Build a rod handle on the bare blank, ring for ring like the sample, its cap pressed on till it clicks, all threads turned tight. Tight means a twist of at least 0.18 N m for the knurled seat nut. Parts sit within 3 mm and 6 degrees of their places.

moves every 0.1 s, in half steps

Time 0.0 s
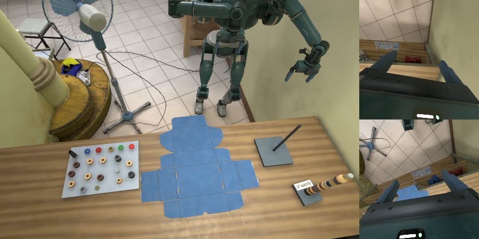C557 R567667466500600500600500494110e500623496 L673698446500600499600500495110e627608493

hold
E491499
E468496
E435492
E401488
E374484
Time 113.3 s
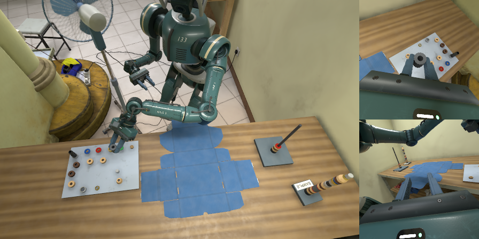C557 R463702434565500424424500435042e460727538 L434688333455568442421500562026e531669367

L546408463499484503500
L551412459495486504500
L551418459494488502500
L548426462494490502500
L537440468496492501500
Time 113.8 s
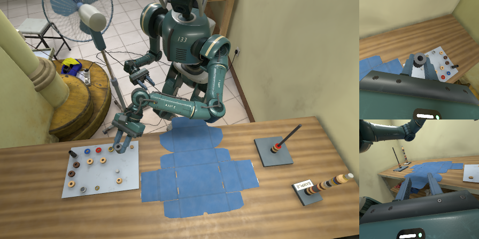C557 R463702434565500424424500435042e460727538 L447666322460564435415500553026e537660364

L527458477
L516478487
L507490495
hold
hold
hold
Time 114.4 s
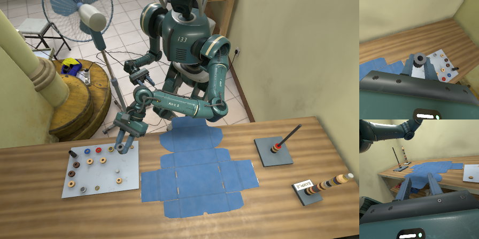C557 R463702434565500424424500435042e460727538 L449662320460564435414500552026e539657364

B498501503
B494504512
B487509524
B481514537
B474518549
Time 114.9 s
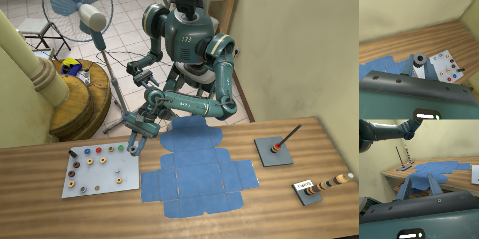C557 R472702432570500429429500430042e463727536 L465662318465564432411500546026e553657367

B469520559
B465523567
B462524573
B459526578
B458526578
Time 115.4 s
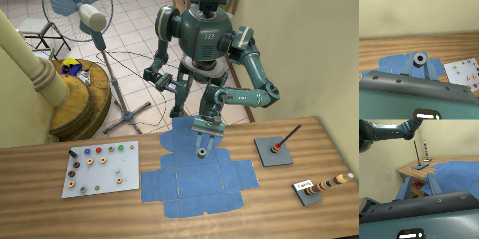C557 R509702430586500448448500414042e474727528 L531662317482564426403500523026e603657386

B459526578
B461525575
B464523569
B468521561
L498500500 B472518553
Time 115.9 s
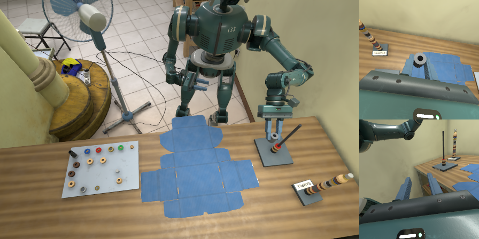C557 R547702438596500472472500404042e488727523 L598662335502564423400500497026e649657420

B478514542
B485510530
B492506517
hold
hold
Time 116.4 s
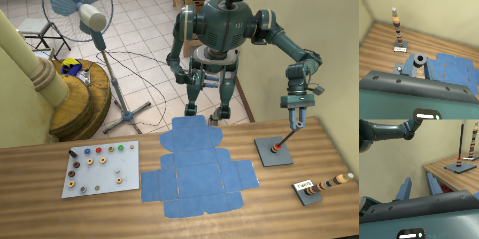C557 R561702443598500482482500402042e493727522 L621662345510564424401500487026e664657435

hold
hold
hold
hold
hold
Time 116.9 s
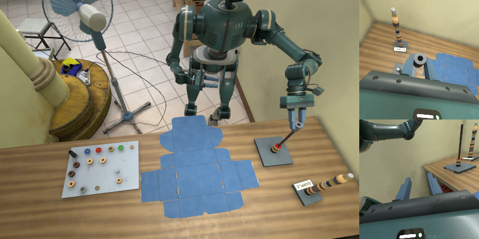C557 R560702443598500482482500402042e493727522 L620662345510564424401500487026e663657435

L513500504
L529502509500498500500
L546506514500494500500
L553508517500492500500
L546512512500492500500
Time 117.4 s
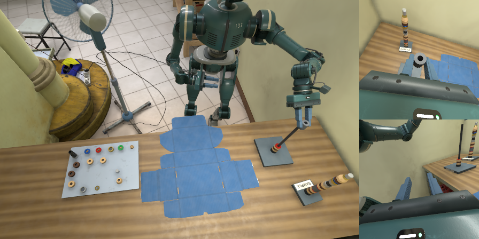C557 R560702443598500482482500402042e493727522 L630663348513564424401500483026e669658439

L532514506500492500500
L514510502
hold
L502500501
hold
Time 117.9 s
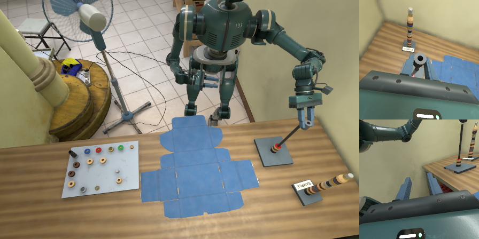C557 R560702443598500482482500402042e493727522 L633665348515564425402500480026e671659441

hold
hold
L498500499
hold
L499500497
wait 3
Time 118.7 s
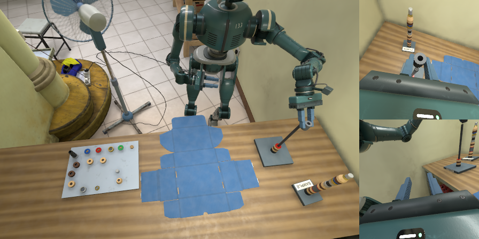C557 R560702443598500482482500402042e493727522 L633665348515564425402500480026e671659440

L497500510
L495500517
L496500520
L497500518
L498502512
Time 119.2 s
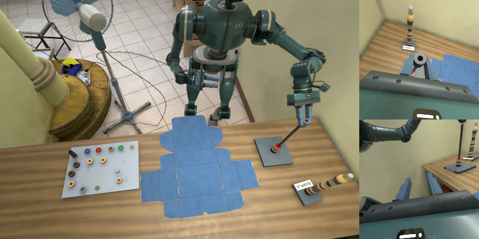C557 R560702443598500482482500402042e493727522 L632665352515564425402500480026e672659442

hold
L499506502
L500508500
L500512500
L500518500
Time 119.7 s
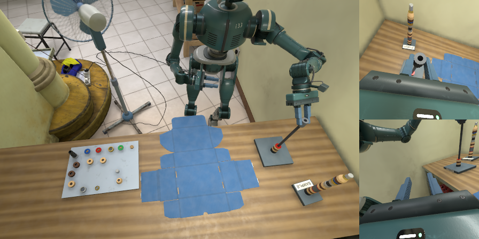C557 R560702443598500482482500402042e493727522 L632666352515564425402500480026e673660442

L500530500
L498546499
L500570500
L500592500
L500608500
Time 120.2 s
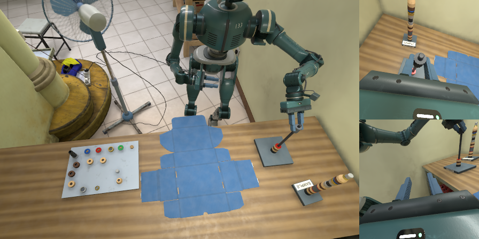C557 R560702443598500482482500402042e493727522 L632681352515564425402500480026e675666445

L500612500
L500612500
L500610500
L500600500
L500582500
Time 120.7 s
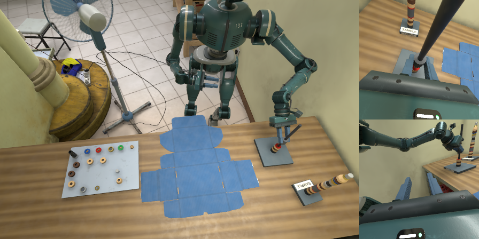C557 R560702443598500482482500402042e493727522 L632710352515564425402500480026e675677449

L498556499
L500534500
L500514500
L500506500
hold
hold
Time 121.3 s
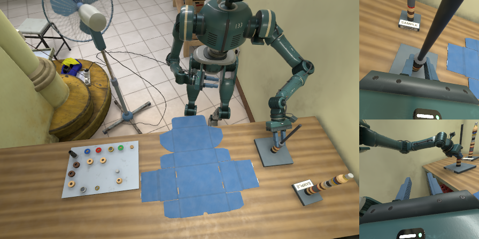C557 R560702443598500482482500402042e493727522 L632719352515564425402500480026e674680449

L500502500500500500513
hold
hold
hold
L498494506
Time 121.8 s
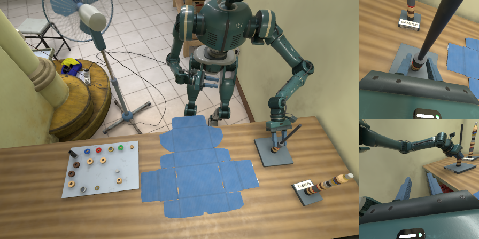C557 R560702443598500482482500402042e493727522 L632719352515564425402500480039e674680449

L497490518
L493478536498500499500
L486466552496500499500
L474446549488498498500
L464426528482498497500
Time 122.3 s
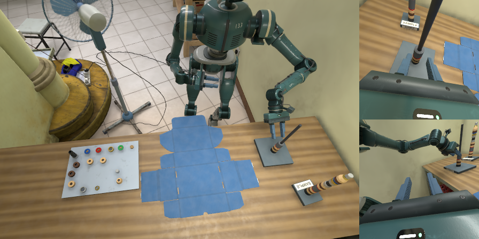C557 R560702443598500482482500402042e493727522 L629713361516562423402500480039e677679453

L457414503486496498500
L453414481500496500500
L455422469512498502500
L459432464516498503500
L468446469513498504500
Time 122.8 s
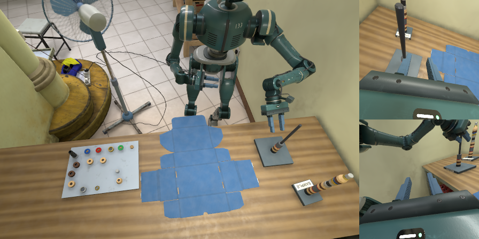C557 R560702443598500482482500402042e493727522 L617691358518561423403500477039e668673441

L478462476508500502500
L488478486
hold
L499498497
hold
L500500500
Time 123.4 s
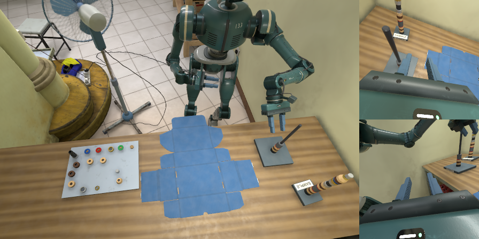C557 R560702443598500482482500402042e493727522 L614685354517564425403500477039e663670437

B501499497
B505497490
B510494478
B516490466
B520487455
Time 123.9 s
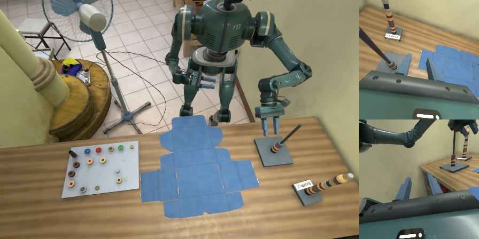C557 R553702440597500476476500403042e491727523 L602685348513564424401500483039e656670428

B525484446
B528481437
B531479430
B533477425
B534476422
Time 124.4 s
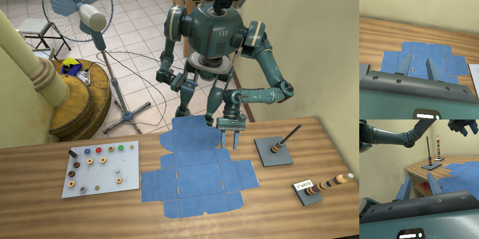C557 R523702432589500454454500411042e482727527 L549685331495564424400500507039e620670397

B535475420
B535476420
B534476421
B533477425
B530479431
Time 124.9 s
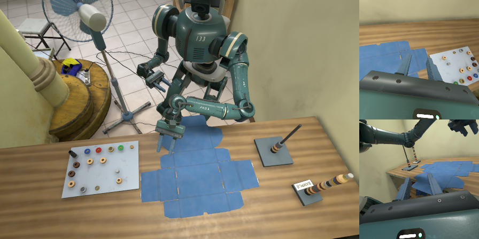C557 R485702432572500431431500428042e473727535 L481685328473564428406500535039e568670371

B527482438
B524484446
B520487456
B515490467
B510494478
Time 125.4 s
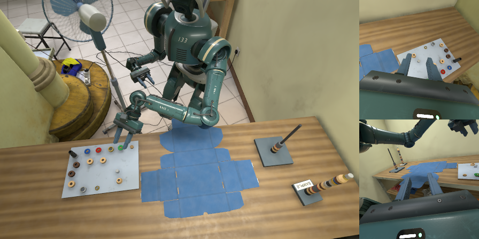C557 R461702438558500418418500442042e468727542 L438685336461564434414500551039e531670362

B505498489
hold
hold
hold
hold
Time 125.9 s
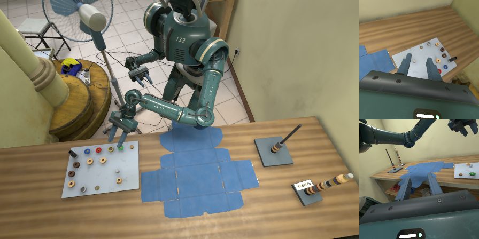C557 R459702439556500417417500444042e468727542 L434685338459564435415500553039e528670362

hold
hold
L491510505
L478522509500502500500
L459540517500506500500
L445552524500510500500
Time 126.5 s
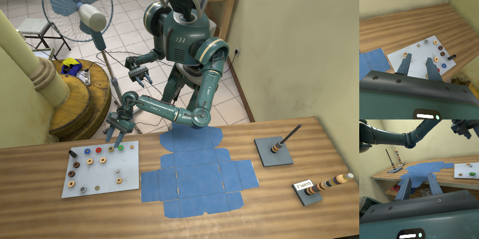C557 R459702439556500417417500444042e468727542 L428691340458564436417500556039e525672363

L434564530500516500500
L428570531500520500500
L426574532500522500500
L426574532500526500500
L428576531500528500500
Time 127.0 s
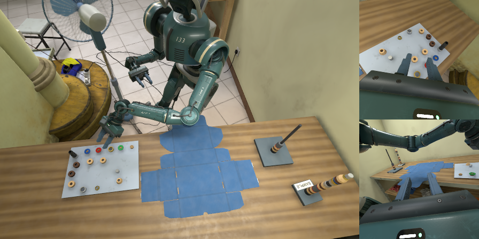C557 R459702439556500417417500444042e468727542 L409710348446565446429500570039e514679369

L433576526501528502500
L440574523501526502500
L450570517500524500500
L466554509500516500500
L480538501
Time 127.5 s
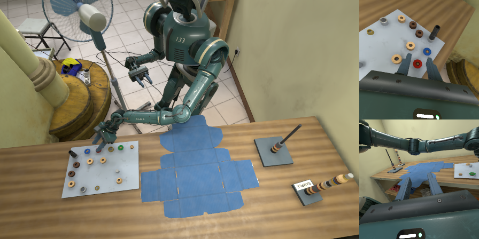C557 R459702439556500417417500444042e468727542 L396727352437565457443500582039e506684376

L493520499
L500506500498502501500
hold
L500500500
hold
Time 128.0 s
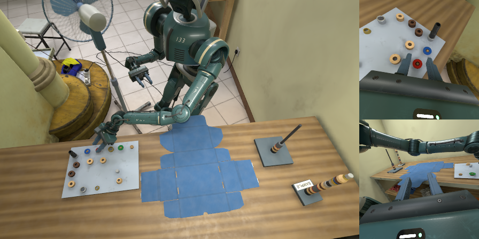C557 R459702439556500417417500444042e468727542 L396728352436564457444500583039e505685377

L497508499
L499518498
L499528498
L498528501
L498524501
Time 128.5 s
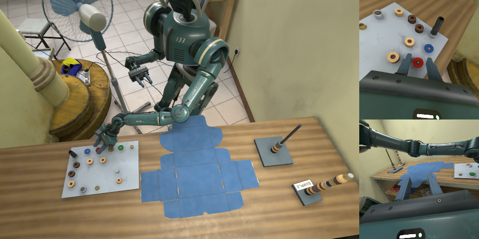C557 R459702439556500417417500444042e468727542 L395734352436564457444500583039e505687379

L500516500
L500508500
hold
hold
L500500500502500499483
hold
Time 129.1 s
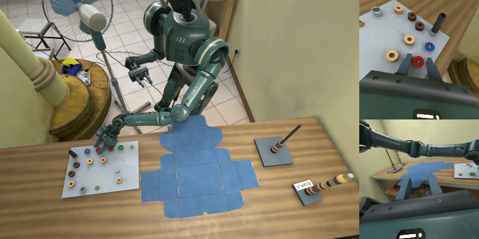C557 R459702439556500417417500444042e468727542 L395735352437564457444500583037e504688379

hold
hold
L500498500
L502484499500500500495
L502464499
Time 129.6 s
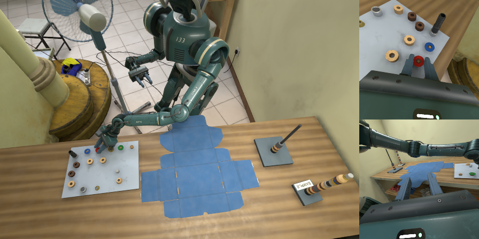C557 R459702439556500417417500444042e468727542 L395734352437565458444500583027e504687379

L507436496500498500500
L512416493500494500500
L521400489500492500500
L532398488500490500500
L539398484500490500500
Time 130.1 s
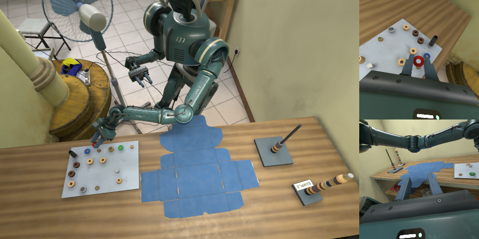C557 R459702439556500417417500444042e468727542 L400712350439564454440500580027e509679372

L544398481500490500500
L548400479500490500500
L550402478500490500500
L550408478500490500500
L544418481
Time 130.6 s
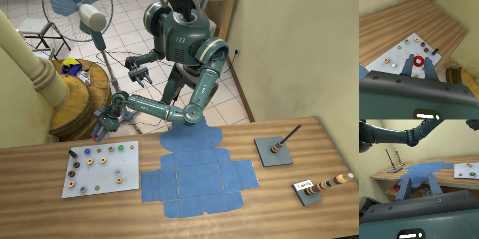C557 R459702439556500417417500444042e468727542 L411689346442564449434500575027e516669365

L534440487500496500500
L522460491
L511480494
L504492498
hold
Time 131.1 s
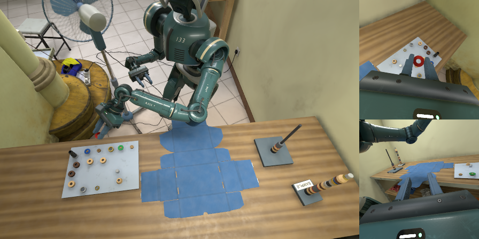C557 R459702439556500417417500444042e468727542 L418677343444564448432500573027e520665363

hold
hold
hold
L502502499
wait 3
B498501503
B495503511
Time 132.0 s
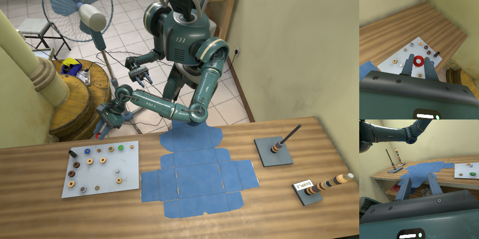C557 R460702438557500418418500443042e468727542 L419677343444564448432500573027e520665363

B489506522
B484509534
B478512546
B473514555
B469516563
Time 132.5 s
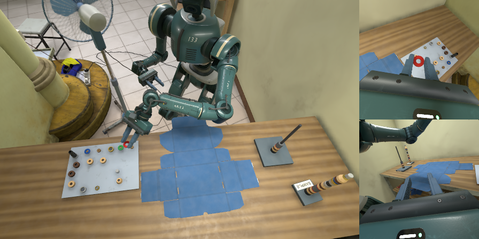C557 R480702433569500427427500431042e471727537 L454677332453564440421500562027e547665367

B466518570
B464519576
B462519579
B461519580
B461519579
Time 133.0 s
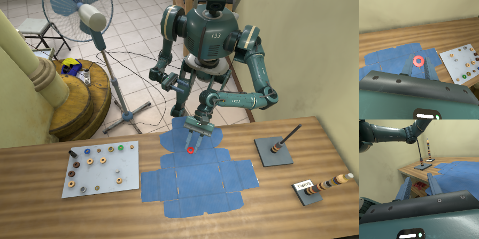C557 R517702431586500450450500414042e480727529 L521677327471564429407500537027e600665386

B462519578
B464518573
B467517568
B471515560
B476513551
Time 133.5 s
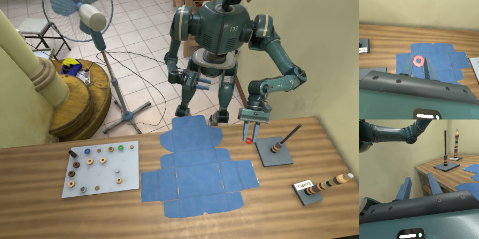C557 R548702438596500471471500404042e490727524 L575677338488564424401500515027e642665417

B481510541
B486508530
L498500499 B492505518
hold
hold
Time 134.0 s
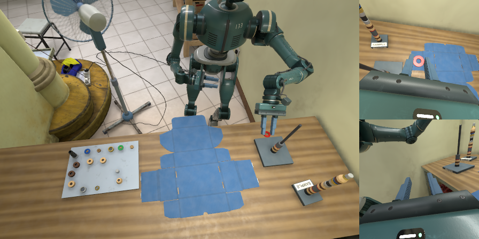C557 R560702442598500480480500402042e493727523 L597677346496564423400500505027e656665431

hold
hold
hold
L511494505
L522486509
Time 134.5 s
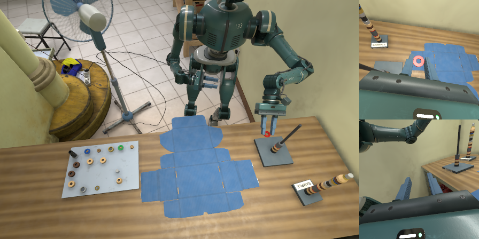C557 R559702442598500480480500402042e493727523 L598676346496564423400500505027e656665430

L541474516500496500500
L556466521500492500500
L572460525500488500500
L582456526502486501500
L588458526502482501500
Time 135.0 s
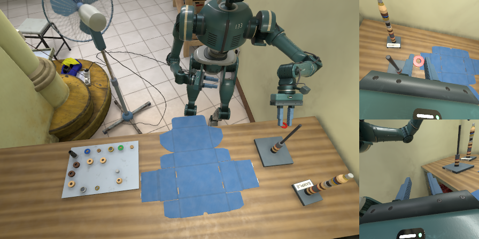C557 R559702442598500480480500402042e493727523 L615666352503564423400499496027e666661436

L589464524500480500500
L581486514501480498500
L572504503501480498500
L546518493500486500500
L521522492500494500500
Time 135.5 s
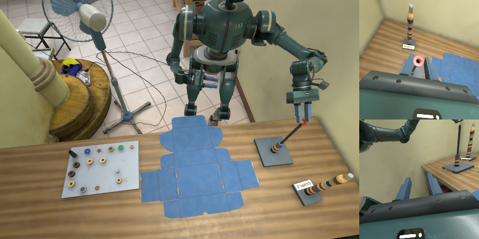C557 R559702442598500480480500402042e493727523 L632665354514564425402500481027e675660442

L506516493
hold
hold
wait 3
L496498499
hold
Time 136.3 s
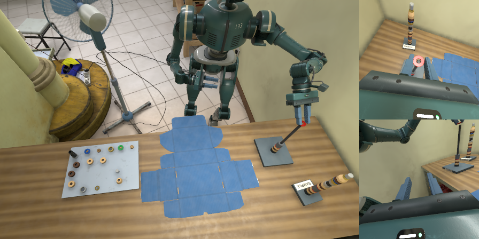C557 R559702442598500480480500402042e493727523 L632666353515564425402500481027e675661442

hold
hold
L501502498
L499508498
L499514498
L498518499
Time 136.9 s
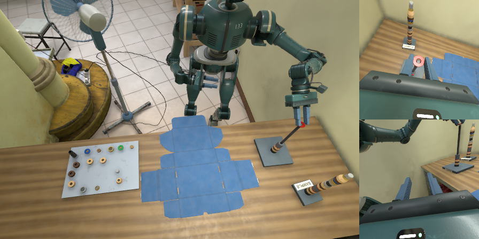C557 R559702442598500480480500402042e493727523 L632668353515564425402500481027e674661442

L500526500
L500538500
L500558500
L500578500
L500592500
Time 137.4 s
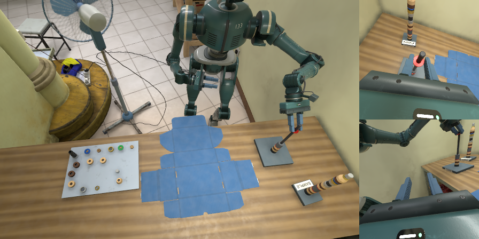C557 R559702442598500480480500402042e493727523 L632683353515564425402500481027e676666444

L500598500
L500600500
L501596498
L500584500
L500566500500500500504
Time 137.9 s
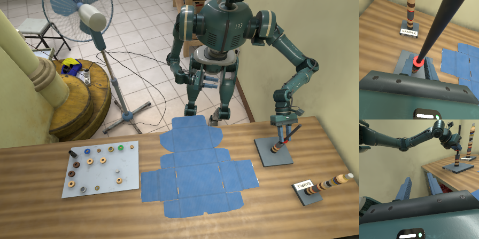C557 R559702442598500480480500402042e493727523 L632707353515564425402500481027e676675447

L500544500
L500526500
L500512500
hold
hold
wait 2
